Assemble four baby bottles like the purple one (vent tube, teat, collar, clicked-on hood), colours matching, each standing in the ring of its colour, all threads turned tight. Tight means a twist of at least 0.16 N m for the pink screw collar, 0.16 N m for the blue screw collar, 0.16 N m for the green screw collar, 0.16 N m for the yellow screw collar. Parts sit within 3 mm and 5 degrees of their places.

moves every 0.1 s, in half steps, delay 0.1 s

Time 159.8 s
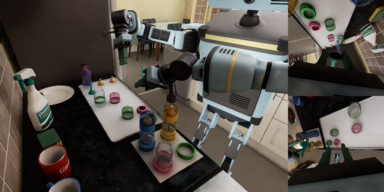C531 R471574447506591460450537578034e501550534 L497580399440562551421443477041e597540332

R436546577530510501500 L500500500439560551500
R436546577528510503500 L500500500439560553500
R438546575528510503500 L500500500441560553500
R438544575530512503500 L500500500441560551500
R437544573526512503500 L500500498439560551500
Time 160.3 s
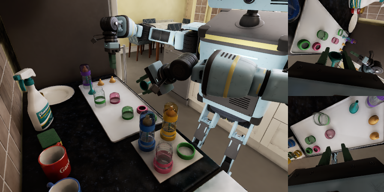C531 R454587468503599486458514589034e501551533 L497580399440562551466423554041e596546332

R437544573523510504500 L498500500439560551500
R437544573516510502500 L500502500439560551500
R437544569506510501500 L500500500441560551500e500506500
R441546565502510502500 L500500500441562551500
R444546560500510502500 L500500500439562553500
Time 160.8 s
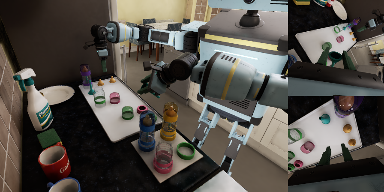C531 R437599488501600500467500594034e499552532 L497580399440562551538467586041e596549332

R455548547500508502500 L500502500452546541500
R471550529 L500498500478522518500
R487546513500502500500
R496532504 L500500500500500500500
R498516500
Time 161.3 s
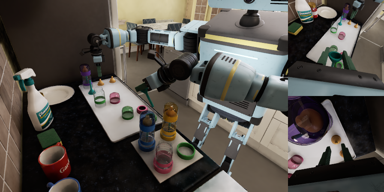C531 R428612498501600500472500596034e498554530 L497580399440562551565501576041e596550332

R500506498
R500502498
hold
hold
R500508500 L503492492502500504500
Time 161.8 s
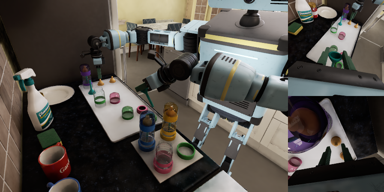C531 R428613498501600500472500596034e498555530 L497580399440562551565501576041e596550332

R500518500 L506482481505500506500
R502524500 L510466467509500511500
R500526500 L513450454516500516500
R500520500 L518440442518500520500
R500512500500500502475 L523438431521500524500
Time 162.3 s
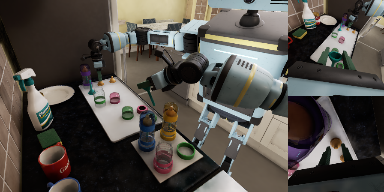C531 R428619498501600500472500596033e498556529 L500568387432546557565501576041e605554324

L526454421521502524500
L529474412521502524500
L530486408521500524500
L530490406518500522500
L530492408518500520500
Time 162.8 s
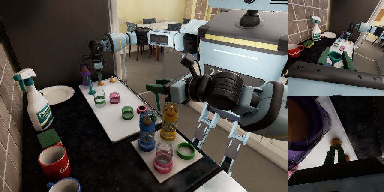C531 R428619498500600501472500596011e498556530 L509561363426519564566501575041e621572317

R500500500 L529494414516500520500
L524496427514500519500
L518496442511500513500
L512496462509500509500
L508498479505500506500
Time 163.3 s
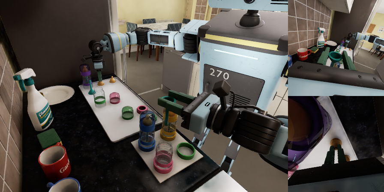C531 R428619498500600501472500596011e498556530 L514560347425502566566501575041e628584318

L503500490
hold
hold
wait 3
L500500502
hold
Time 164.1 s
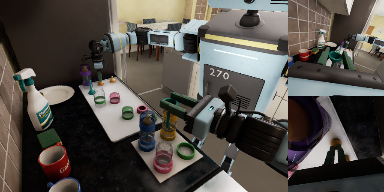C531 R428619498500600501472500596011e498556530 L514560346425501566566501575041e628584319

hold
hold
R500488500 L500512500
R500470500 L498528500
R500446500 L498552502
R502430496 L498572502
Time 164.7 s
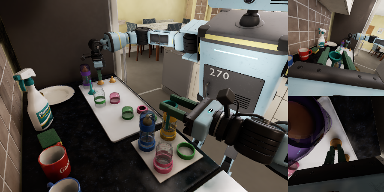C531 R428613498500600500472500596011e498555530 L514566347425501566566501575041e629588320

R512438479500496500500 L500586502
R524452457500492500500 L500588500e510538519
R537466434500490500500 L500586500
R547474416500486500500 L500578500
R552478408500484498500 L500566500
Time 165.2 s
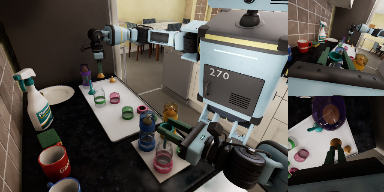C531 R436600484500600501464499593011e498553530 L514589347425501566566501575041e631599326

R554478406500484498500 L500550500
R554476406500484500500 L500534498
R554478406500484500500 L500520500
R552478406500486498500e475498458 L500512500
R552478406500486498500 L500508500
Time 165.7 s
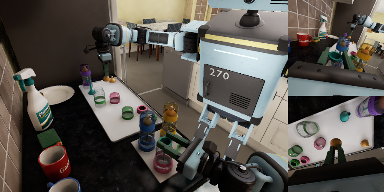C531 R451594458500600501451499587011e492554521 L514598347425501566566501575041e631602329

R552476406498484500500
R554478406500484500500 L500502500500500500534
R552476406500484498500
R552476406500484498500
R554476406500484500500
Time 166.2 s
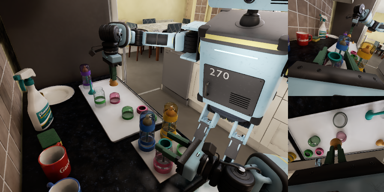C531 R465587432500600501438499579011e485554503 L514598347425501566566501575076e631603329

R554478406500484500500e481482420 L500500500
R552476406498484500500e487468421 L500508500496500496500
R552476406498484498500e493460420 L500518500493500493500
R552476406500484498500e499460416 L498532500489500487500
R554480408500484500500e505458411 L498554500486500479500
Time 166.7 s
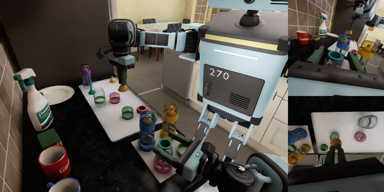C531 R478581408500600501428499569011e482546480 L514601347425506566566501575075e631601328

R554476406500484500500e510466410 L500552498484500480500
R552476406498486500500e516474406 L502544498484498484500
R554480406500484500500 L500534498489498487500
R554480406500484500500 L498518498493500493500
R554486406498484500500 L500508500
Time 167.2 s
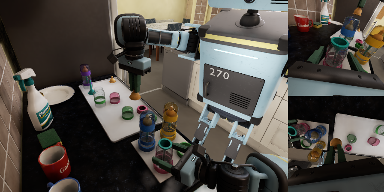C531 R495574380499600501417499556011e488539454 L514613347427526563566501575075e630598325

R552496406498484500500 L500504502498500498500
R554500406500484500500
R554504406500484500500
R551520410498486500500
R544536423498488500500
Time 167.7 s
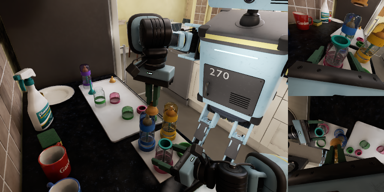C531 R510575354499600501410499544011e502538429 L514613347427527563566501575075e630597325

R534546440498490500500 L500500500
R522548457498492500500
R513538474
R507524487500498500500
R502512496
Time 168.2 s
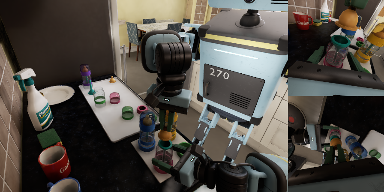C531 R516586343499600501407499538011e510543419 L514613347427527563566501575075e630597325

hold
hold
R500500500
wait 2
R500508500
R500518502
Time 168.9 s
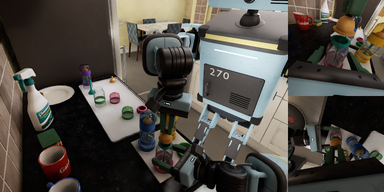C531 R516588343499600501407499538011e510543419 L514613347427527563566501575075e630597325

R500522502
R500518500
R500512500
R500508500
hold
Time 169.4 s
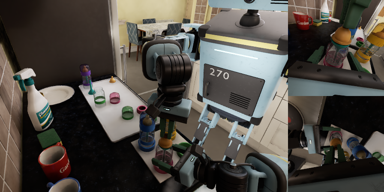C531 R516591343499600501407499538011e509546420 L514613347427527563566501575075e630597325

R498502500
hold
hold
R500500500500500500515
hold
hold
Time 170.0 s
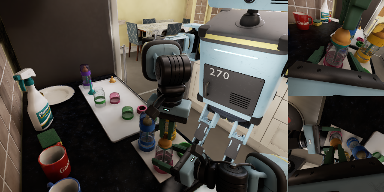C531 R516592343499600501407499538026e509546420 L514613347427527563566501575075e630597325

hold
R500498500500500500540
R500488500500500500540
R500474504500500500531 L500500500500500500495
R496462519
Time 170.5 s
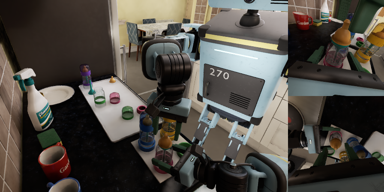C531 R516589344499600501407499538069e509544420 L514613347427527563566501575070e630597325

R490456539
R485466568500498500500 L500500502
R480482591 L500500502500500500480
R475494603500498500500
R475498607500498500500
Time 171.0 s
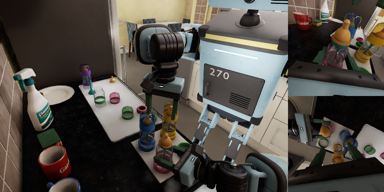C531 R510582366499600500407499536071e495542437 L514613347427527563566501575056e630597325

R476500609e449502602
R475504607502498498500e457502601
R477516601
R480532595502498500500
R481550587
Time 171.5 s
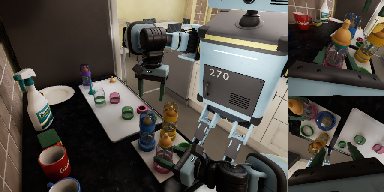C531 R504585391499600500406499535071e484545464 L514613347427527563566501575056e630598325

R480568581500498500500
R480574579
R482574578502498500500
R484574576
R484572572
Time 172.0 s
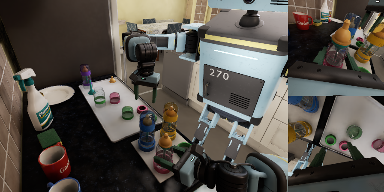C531 R499607415499600501406499534071e482555488 L514613347427527563566501575056e630598325

R486564560500498500500
R491554545e510510551
R495536527
R496522515
R499512506
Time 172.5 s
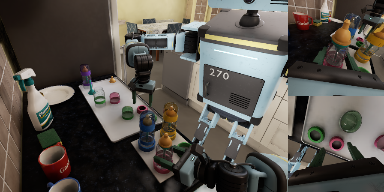C531 R497618424499600501406499533071e484558500 L514613347427527563566501575056e630598325

R498504502
hold
R500500500
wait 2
R500512500
R500522500
